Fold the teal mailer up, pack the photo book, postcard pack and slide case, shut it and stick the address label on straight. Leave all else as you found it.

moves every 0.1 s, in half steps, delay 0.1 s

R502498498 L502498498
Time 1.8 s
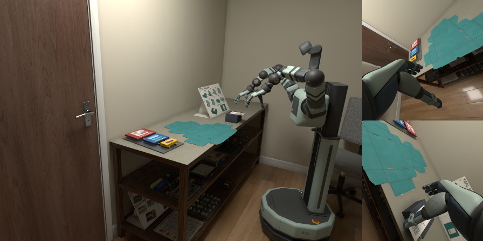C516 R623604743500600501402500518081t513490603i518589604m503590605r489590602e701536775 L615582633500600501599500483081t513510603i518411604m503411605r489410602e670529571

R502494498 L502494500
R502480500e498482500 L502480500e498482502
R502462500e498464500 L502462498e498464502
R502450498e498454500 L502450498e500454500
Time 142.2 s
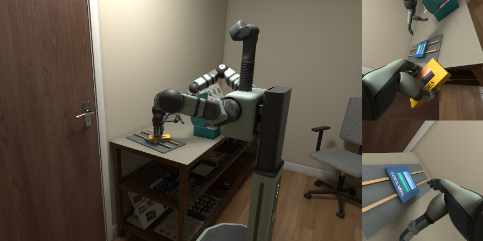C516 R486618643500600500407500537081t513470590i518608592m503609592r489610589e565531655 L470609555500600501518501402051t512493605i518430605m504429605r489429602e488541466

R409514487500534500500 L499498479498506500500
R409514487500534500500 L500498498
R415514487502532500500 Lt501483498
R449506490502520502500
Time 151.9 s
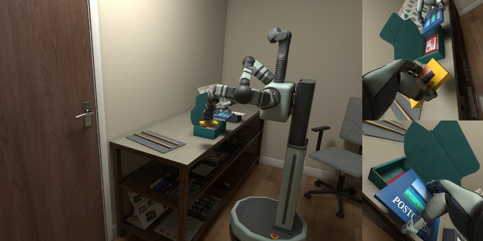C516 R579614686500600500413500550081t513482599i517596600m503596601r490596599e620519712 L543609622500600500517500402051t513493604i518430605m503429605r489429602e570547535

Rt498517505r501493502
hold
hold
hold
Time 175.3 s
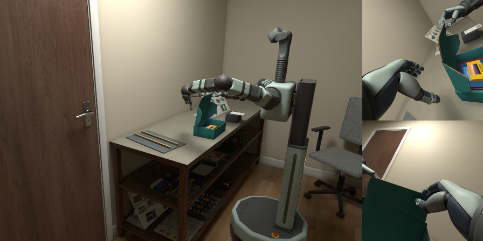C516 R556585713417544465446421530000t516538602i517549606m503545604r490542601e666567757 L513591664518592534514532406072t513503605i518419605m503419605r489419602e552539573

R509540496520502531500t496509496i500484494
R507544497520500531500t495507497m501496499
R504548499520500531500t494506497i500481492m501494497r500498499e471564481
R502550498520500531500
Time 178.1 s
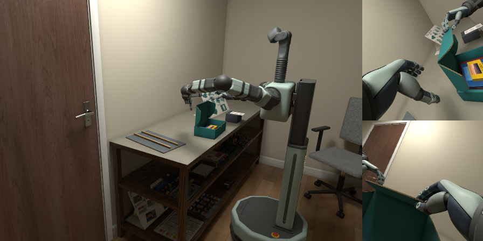C516 R558588713422551462437430535003t511531604i517545604m504548605r489551603e672570757 L512591664518592534514532406072t513503605i518419605m503419605r489419602e552539573

R557478558491500484500t501497500i500503500m500502500r500502500
R556482560493498484500t501494501i500506501m500504500r500503500
R542488550497494485500t501497501m500501500r500500499
R517496541507486485500t501494501i500507501m500505500r500503499
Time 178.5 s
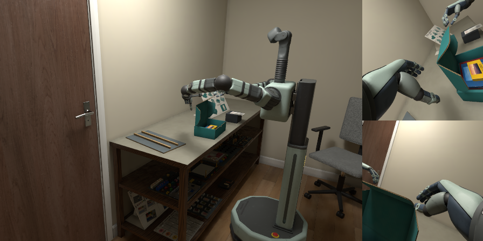C516 R568584724430558459429441539010t511528604i517549604m504552605r489554603e687563756 L513590664518592534514532406072t513503605i518419605m503419605r489419602e552539573

R496502534516478485500t501498500i500503500m500501500r500500499
R482508527522472486500t501495500i500506500m500504500r500504500
R476510523522472486500t501499500i500502500m500501500r500501500
R475512519522472486500t500496500i500505500m500504500r500504500
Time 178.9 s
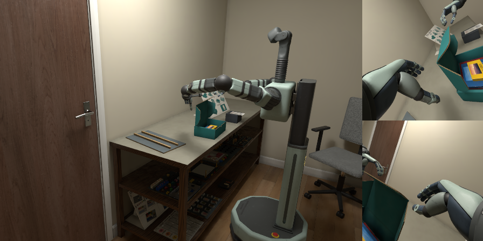C516 R568585732443569455419446522019t512523604i517554605m504555605r489556602e687561756 L512591664518592534514532406072t513503605i518419605m503419605r489419602e552539573

R478510517522472486500t500499500i500502500m500502500r500501500
R478510517523472487500t500495500i500505500m500505500r500504500
R476510517523472489500t500498500i500501500m500501500r500501500
R474512515521472488500t500495500i500504500m500504500r500504500
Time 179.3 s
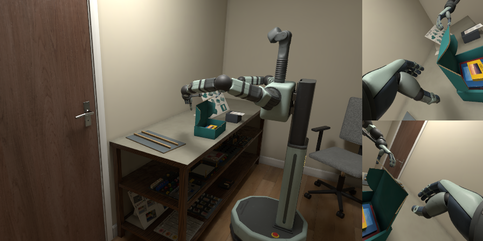C516 R564588737459581457412453497026t512520604i517559605m504559605r489559602e677556757 L513591664518592534514532406072t513503605i518419605m503419605r489419602e552539573

R476512515522474486500t500498500i500501500m500501500r500502500
R476510517522474486500t500495500i500505500m500505500r500505500
R478510516519474488500t500493500i500507500m500507500r500507500
R488506508512484492500t500490500i500510500m500510500r500510500
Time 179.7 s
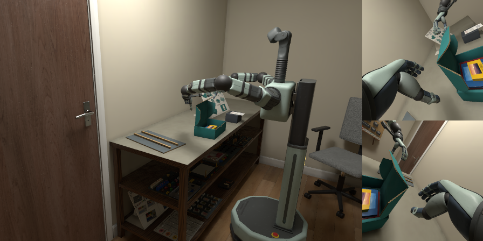C516 R559591741475590464411464472033t512516604i517562605m504562605r489563602e662551756 L512591664518592534514532406072t513503605i518419605m503419605r489419602e552539573

R498500502507494497500t500489500i500511500m500511500r500511500
Rt500488500i500511500m500511500r500511500
Rt500489500i500510500m500510500r500510500
hold
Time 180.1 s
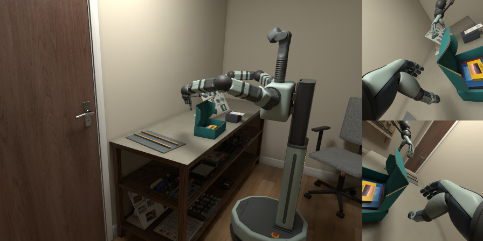C516 R557592742481593467412469463054t512506604i517573605m504573605r489574602e657548754 L512591664518592534514532406072t513503605i518419605m503419605r489419602e552539572

R500500498
hold
hold
R493520470 L526520522e494514509
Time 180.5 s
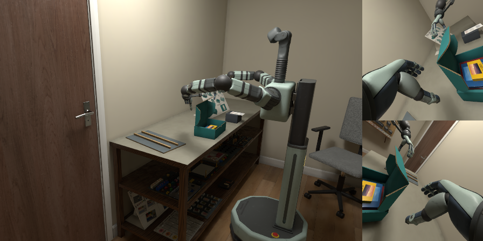C516 R557592742481593467412469463071t512497604i517581605m504581605r489581602e657548754 L512591664518592534514532406072t513503605i518419605m503419605r489419602e552539572

R482544443500498500500 L548542544500498500500
R478552434 L553550549500496500500
R480542442498502502500t500502500i500498500m500498500r500498500e480530499 L546542543502494498500t500498500i500501500m500502500r500502500
R492528455492514500500t501504501m500499500r500497500 L539528527506484493500t500499500m500501500r500503500
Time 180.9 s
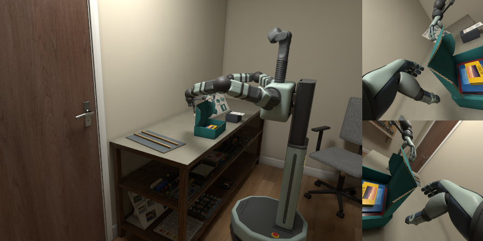C516 R554600733482593467413469462072t512497604i517581605m504581605r489582602e654551754 L519598671518592534516532406072t513503605i518419605m503419605r489419602e551542575

R503516468485524501500t501517501i500491501m500495500r500495500 L532512513509474488500t500489501i500506501m500504500r500505500
R509504477482530500500t500502500i500498500m500498500r500498500 L523504505509470486500t500499500i500501500m500502500r500502500
R508500481482530500500t500501499i500496500m500495500r500496500 L520500504510470484500t500497500i500503500m500505500r500504500
R504500482481532502500t501499499i500498500m500495500r500495500 L515500505509468486500t501498499i500502499m500505500r500505500
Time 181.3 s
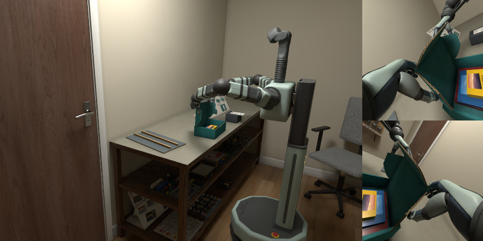C516 R553604725476589462408467479058t512506605i517575606m504577605r489578602e657557755 L526602676519589542532534412063t512498605i518422606m503422605r489423602e551545573

R500502484483532502500i500496500 L515502507509468488500t501495500i500504500m500505500r500505500
R502504482487528503500t501504500i500496500m500495500r500495500 L517504508510470490500i500504500m500505500r500505500
R508508481490524506500t501505500m500495500r500495500 L520506504512476494500t502494500i500505500m500505500r500505500
R524516475497508514500t501505500i500496500m500495500r500495500 L532514493514492503500t502495500m500505500r500505500
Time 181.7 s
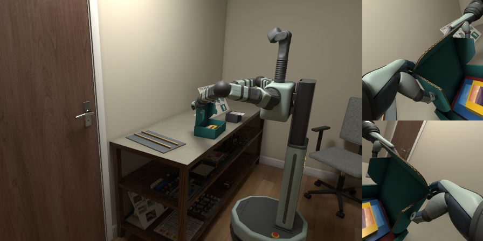C516 R553604722466584458407464504055t511504604i517572606m504572605r489573602e661560757 L528603678516584552555536424058t511496604i518425606m503428605r490428602e551547570

R539524472504492517500t502505500i500496500m500495500r500496500 L546522480513508513500t502501500i500504500m500505500r500504500e504538472
R547534472508484518500t502499500i500496500r500497500 L549532474513514517500i500505500e505544470
R545540475508484518500t502507500m500499500r500496500 L547540476511514515500t502492500i500504500m500501500r500503500e503542476
R535544479506488512500 L537544480506512510500t502488500i500503500e500532490
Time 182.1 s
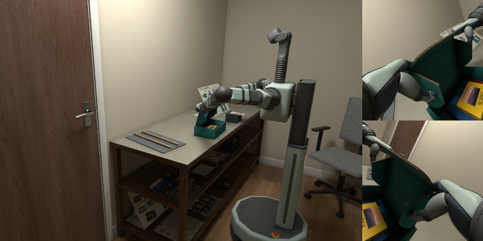C516 R559609717458581458411455502046t511509604i517568606m504566605r489567602e668565757 L536607675511580559551547428051t511495604i518430605m503433605r490433602e552554564

R528548484504494501500t502509500i500497500m500498500r500496500 L532548485499508504500t502487500i500503500m500501500r500502500e498526498
R522548486501496494500i500494499m500497499r500496500 L525548489494504499500t501489499i500507499m500503499r500503500
R515548489500498492500t500506499m500496499 L518546492493502496500t501490499i500510499m500504499r500503500
R508530494t500506499m500497499r500497500 L511530496495502497500m500506499r500504500
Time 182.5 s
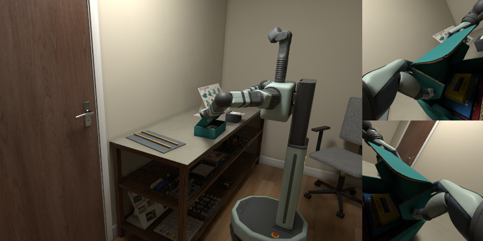C516 R566618713458580458413452496041t512513604i517568606m504565605r489563602e671569757 L543616672511580559545549425042t512487604i518430605m503434605r490436602e552559562

Ri500495500 Lt501492499i499508500r500504500
Rt501506500m500498500r500498500 L500504498498500500500t501496499i499504500m500503500
Rt502505500i500497500 L500504498
Rt502503500i500498500 Lt501497500
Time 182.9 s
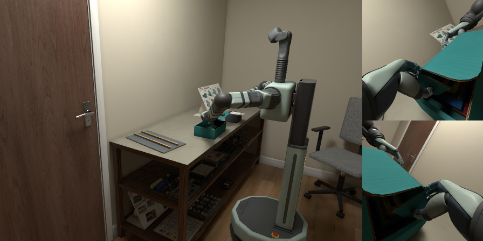C516 R567622713460581458412453495037t511515604i518564605m504563605r489560602e671570757 L544620671513581558545547424035t511484604i518436605m503436604r490439602e552560563

Rt502502500i500499500r500499500 Lt501497500i500502500
R500498498502500498500t501501500 L498502498498502500500t501498500i500501500m500501500r500501500
R503496503508490492500t500501500m500500501 L493496484489510502500t500499500r500501500
R504492509514478485500t500501500i500501500m500501500r500501500e487480501 L484490472480520506500t500500499i499500500m500499500r500499500
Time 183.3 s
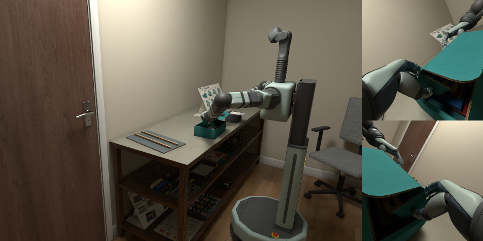C516 R567622713460581458412454495037t511514604i518564605m504563605r489559602e671570757 L544620671513581558545547424036t511484604i518436605m503436605r490440602e552560563

R506488512517474481500t500501500 L473482473474522508500i499500500
R508488512517474481500i500499500 L469478485469518509500i500501500r500499500
R508486510513478478500t501500500i500499500r500501500 L464474496466512513500t500502500i501500500m500499500r500498500
R506484508510486474500t500498500i500499500m500501500r500502500 L462474504465508517500t501503501i501499500m500498500r500494500
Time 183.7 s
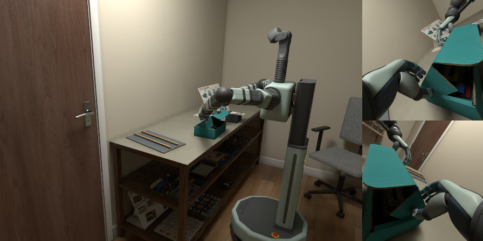C516 R568621715477590462409466475039t511514604i518567605m504564605r489560602e667564757 L539618666516590540531534411037t511484603i517435605m503436605r490439602e552552563

R507480504507498469500t500495500i500503500m500505500r500505500 L461474508465506517500t501506501i500495500m500495500r500491500
R508476500504506466500t500498500i500500499m500502500r500503500 L465478510467508517500t501502501i500498500m500498501r500496500
R507472497500512465500t501496500i500503500m500504500r500506500 L472486516474512517500t501504500i500496500m500496500r500495500
R507472497500514463500t501499500i500501500m500502500r500505500 L479496522480518518500t501506500i500494500m500494500r500494500
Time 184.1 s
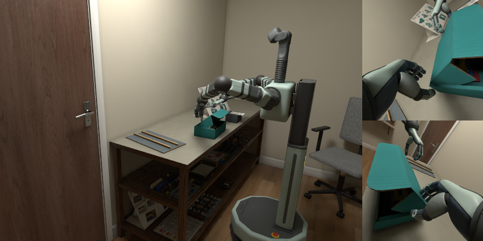C516 R570617717499594466405488470045t511511604i518570605m504567605r489564602e660556756 L530613667507598516523514404045t512489604i518432605m503432605r490432602e552539574

R507472495500512463500t501495500i500505500m500505500r500508500 L486506527490526518500t501510500i500490500m500490500r500491500
R507472495502512466500t501499500i500501500m500501500r500503500 L491516533496530518500t500511500i500489500m500489500r500489500
R507474497502512466500t501496500i500504500m500504500r500505500 L494522536498532518500t500510500i500492500m500491500r500491500
R507474497500512463500t501499500i499500500m500502500r500502500 L498522536500534518500
